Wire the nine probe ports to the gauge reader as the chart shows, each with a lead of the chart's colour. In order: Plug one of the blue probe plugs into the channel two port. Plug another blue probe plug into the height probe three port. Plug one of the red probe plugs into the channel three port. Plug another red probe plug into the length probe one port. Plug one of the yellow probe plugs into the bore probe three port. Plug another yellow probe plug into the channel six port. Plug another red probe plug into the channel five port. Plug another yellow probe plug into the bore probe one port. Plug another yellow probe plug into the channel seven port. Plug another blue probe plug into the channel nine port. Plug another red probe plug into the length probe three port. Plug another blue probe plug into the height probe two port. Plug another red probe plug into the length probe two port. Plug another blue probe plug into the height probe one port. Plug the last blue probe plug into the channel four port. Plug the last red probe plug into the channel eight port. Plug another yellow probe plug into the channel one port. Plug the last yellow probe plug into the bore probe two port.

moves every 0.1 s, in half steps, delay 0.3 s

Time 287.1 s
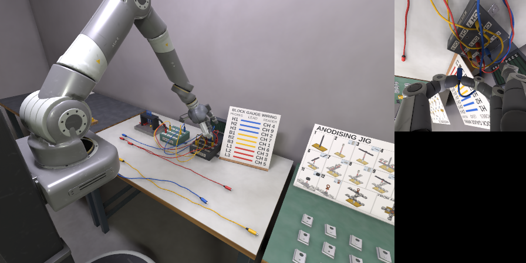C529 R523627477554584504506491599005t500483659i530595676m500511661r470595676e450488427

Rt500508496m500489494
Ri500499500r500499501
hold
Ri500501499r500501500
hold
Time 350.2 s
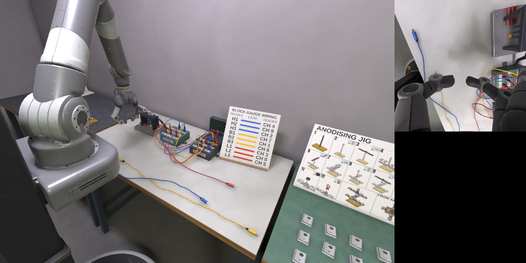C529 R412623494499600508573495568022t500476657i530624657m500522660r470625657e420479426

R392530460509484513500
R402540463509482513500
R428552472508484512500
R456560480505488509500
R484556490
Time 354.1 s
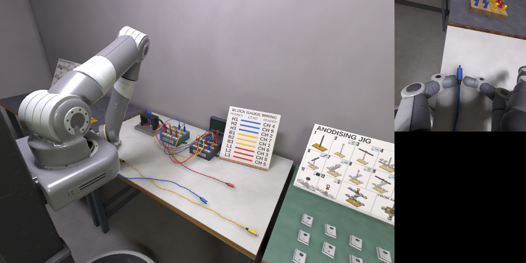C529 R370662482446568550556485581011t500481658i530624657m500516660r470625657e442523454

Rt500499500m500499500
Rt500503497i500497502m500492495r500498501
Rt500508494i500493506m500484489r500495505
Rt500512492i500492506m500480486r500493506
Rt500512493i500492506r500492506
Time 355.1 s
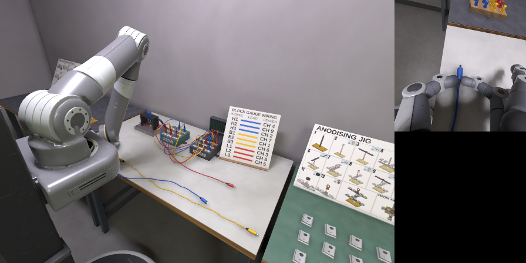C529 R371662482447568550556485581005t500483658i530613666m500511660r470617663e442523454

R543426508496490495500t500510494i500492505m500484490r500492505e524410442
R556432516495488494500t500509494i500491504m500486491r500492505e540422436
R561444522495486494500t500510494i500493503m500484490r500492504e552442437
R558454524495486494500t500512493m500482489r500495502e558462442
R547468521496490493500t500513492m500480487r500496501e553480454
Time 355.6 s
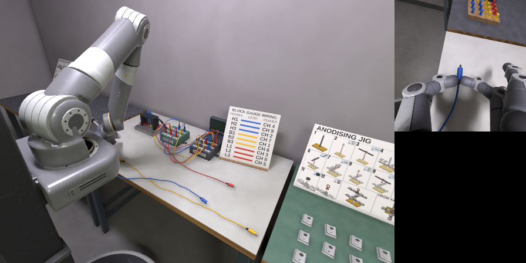C529 R380647483446572545551485585005t500483658i530599674m500511661r470603673e448504442

R533482517498494494500m500479486r500496502e545496469
R526488515497496497500t500510494i500498501m500484490r500496502e540504476
R523488512499496498500t500507496i500497501m500489494r500496502e552512474
R525486513499494498500i500498501m500490494r500498501e556516470
R526486515499496496500i500500501e523500481
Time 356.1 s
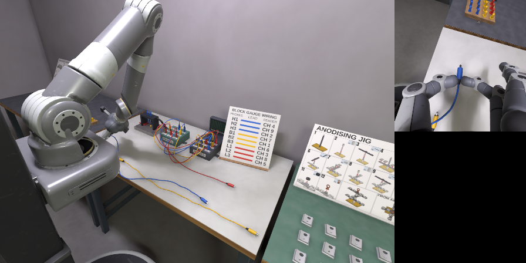C529 R391639488447576538543486589005t500483658i530595676m500511661r470596676e458498432

R526488515499496496500i500501500e484478493
R525488513499494496500
R538484520496492493500
R554478530495490491500r500501499
R561476535494488490500t500508495i500501499m500488493
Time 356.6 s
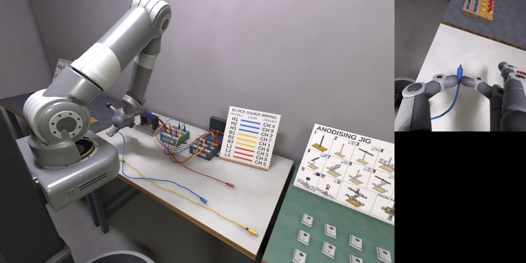C529 R398636491448578535539485591005t500483658i530594677m500511661r470593677e465498426

R575474544494486484500t500509495m500487492
R591472554493484480500t500508495m500488493
R599472560492482475500t500510494m500486491e456502522
R601476563492482472500t500511493m500484490
R601482563494482468500t500512492m500482488
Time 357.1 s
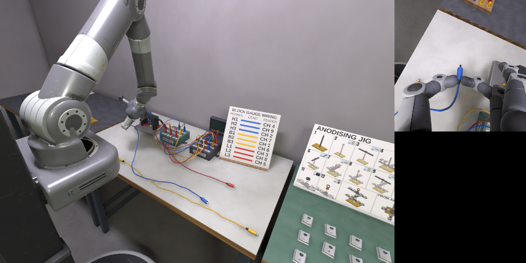C529 R418629502455586524525486596005t500483658i530594676m500511661r470594676e444488430

R599486563494482463500t500513492m500480487e441524542
R597488564496484456500t500514491e430528544
R591490564498484452500e424536544
R585496559500484448500e417540542
R578502554502486443500e408544540
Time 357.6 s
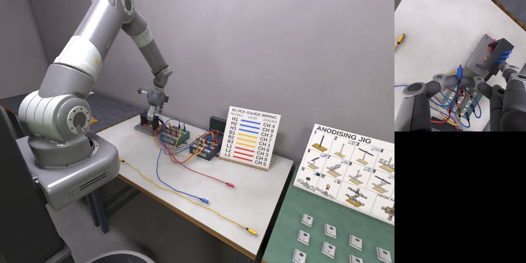C529 R447624519481597512504488599005t500483658i530594676m500511661r470594676e431494439

R564508548504488444500e387554537
R550512536507490444500e367566532
R535512528507492447500e365574524
R521514519508494454500e375580514
R512518511506494464500e399578508
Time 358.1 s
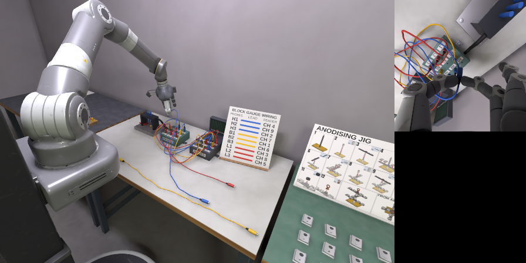C529 R467624532523596513487490599005t500483658i530594676m500511661r470594676e412504448

R505524503503496476500e433562505
R503522500502498487500e461542504
R503514497t500513492m500481488e479526503
R500508497t500509494i500498501m500486492r500498501e487516500
Rt500507496m500490495e489512499
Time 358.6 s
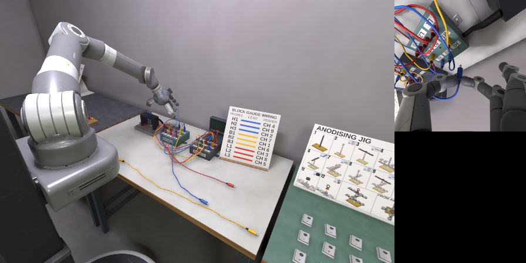C529 R472627536552583518479492597005t500483658i530594676m500511661r470594676e385522453

Ri500499501r500499501
Rr500501500
Ri500501500
hold
hold
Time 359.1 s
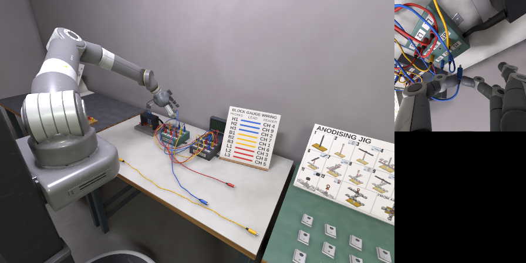C529 R472628535553583519479491597005t500483658i530593677m500511661r470593677e381527453

R500506503493500498500e495526507
R498514507485500495500e492552512
R497522508485500495500e496556514
R498526507486500496500e500554513
R501534502e499552511
R500544500m500489494e499542508
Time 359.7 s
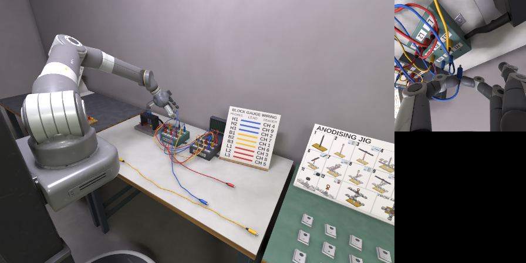C529 R472632536555583512479500598005t500483658i530594677m500511661r470594677e380535455

R500540500500500500500e501528504
R500530500e503518503
R502520499e501512502
R500512500e501508502
R500506500e501504502
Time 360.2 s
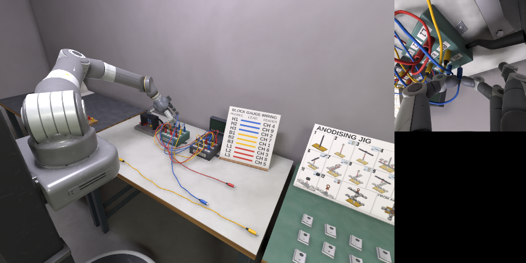C529 R472641537556583508479504598005t500483658i530594677m500511661r470594677e381545457

R500506500e501504502
R499504498e500500500
R499506498
R499506498t500509495m500486492
R499506498t500510495m500484491
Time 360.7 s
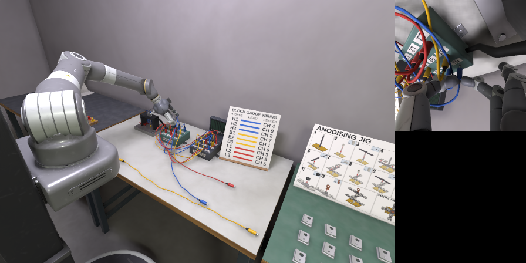C529 R472643537556582509479504598005t500483658i530594677m500511661r470594677e381546457

Rt500511494m500482490
Rt500512493m500481488
Rt500514492m500479486
Rm500478486
R499506498498500501500
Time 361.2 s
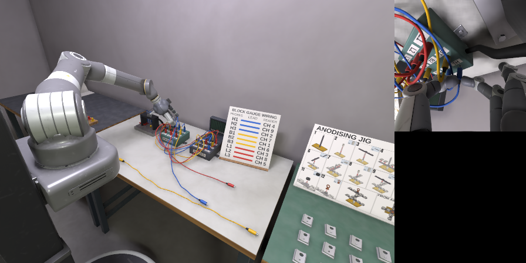C529 R472644537556582509479504598005t500483658i530594677m500511661r470594677e381547457

R499502498498500513500
R499500498495502525500
R502498499496502529500
R499498498496500529500
R497498500495500531500
R498500501495500531500
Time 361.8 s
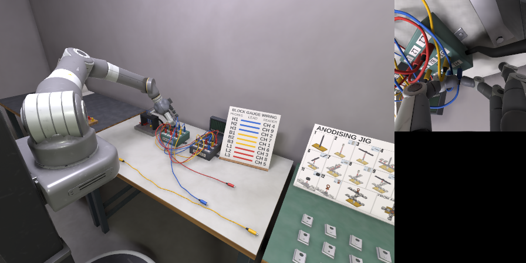C529 R471644536546589507479503598005t500483659i530594677m500511661r470594677e389540459

R503500500498502531500
R502500499498502531500
R503500500498500531500
R503500500498500531500
R503500500498500531500
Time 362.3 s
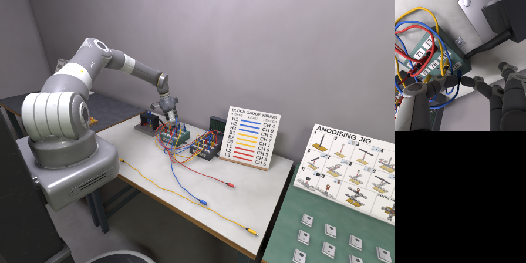C529 R470643536520598503479501598005t500483659i530594677m500511661r470594677e408533461

R503500500498500531500
R503500500498500531500
R503502500499500530500
R503504500500500518500
R500506500
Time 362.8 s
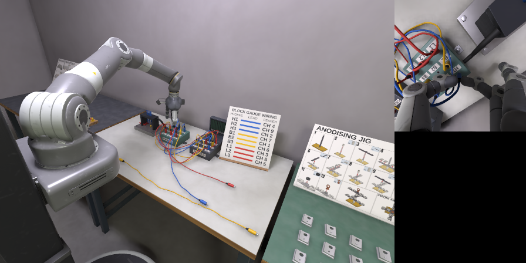C529 R470643536492600501479498598005t500483659i530594677m500511661r470594677e428535460

R497508500
hold
hold
R497512500t500517489i500501499m500475482r500501499
R497518500t500520487m500470478
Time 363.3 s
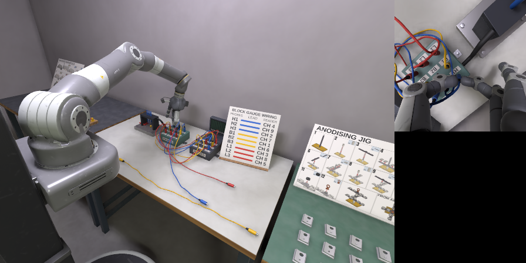C529 R470643536481598501479495598005t500483659i530594677m500511661r470594677e434537460

R497522500t500521486m500470477
R499526498m500469477
hold
hold
hold
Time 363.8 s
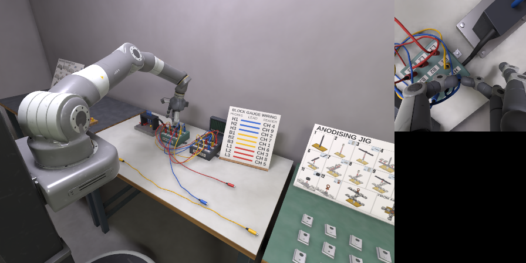C529 R470644536481598501479495598005t500483659i530595676m500511661r470595676e434538460

hold
R497510500
R497506500
R497500500
R499496498
hold
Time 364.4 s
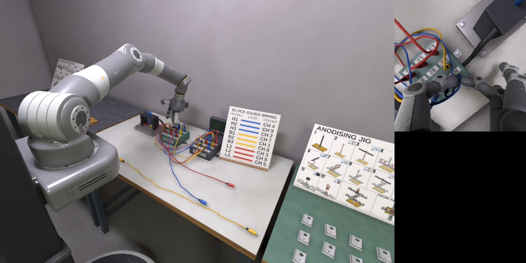C529 R470645536481598501479495598005t500483659i530595676m500511661r470595676e434538460

R497496500
hold
hold
R497498500t500519487i500502499m500471478r500502499
R499500498t500509494i500513493m500486489r500513494
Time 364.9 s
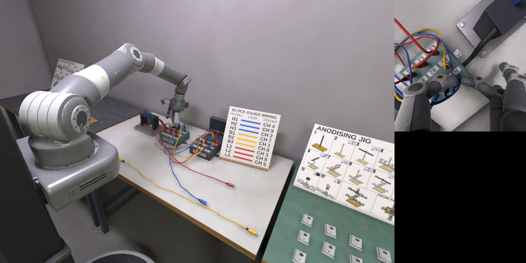C529 R470645536481598500479496598004t500484659i530595676m500511662r470595676e433538460

Rt500497499i500519489m500503497r500522487
Rt500492500i500523486m500510498r500521487
Rt500491500i500518487m500511499r500516489
R500496500t500492499i500511491r500510492
R500476500t500494499m500503501
R502452496500498500500i500505496r500503497
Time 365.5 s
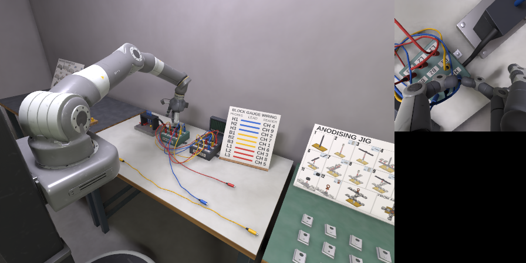C529 R470645536481598501479495598013t500480658i530618663m500516659r470617663e433538460

R505430485500492500500
R511424467498486501500t500502500r500504496
R522438434498478501500i500501499e498422476
R530460403500470503500
R534474389500468503500t500502501
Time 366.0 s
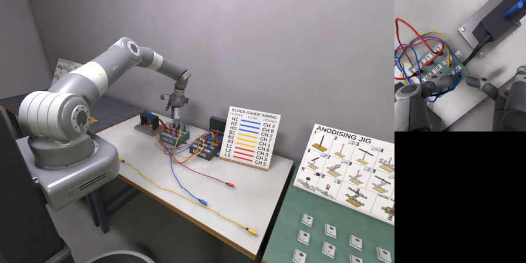C529 R470635535481598500477495597025t500473657i530624658m500522660r470622660e432531459

R534482389498466501500
R534488389496466501500
R534492386496466501500
R534494386497464500500
R534496386497462500500
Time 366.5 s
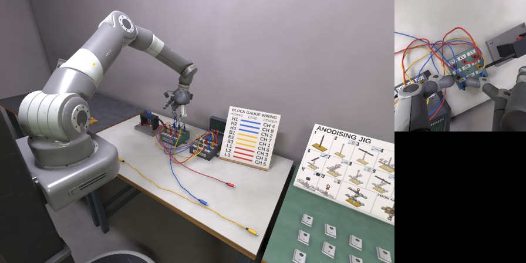C529 R478624510480598496452494587022t500476658i530625657m500522660r470622659e430510451

R533498388496462501500
R536500388496460501500
R536502388497458500500e513470473
R534504386497456500500
R533504388497452500500
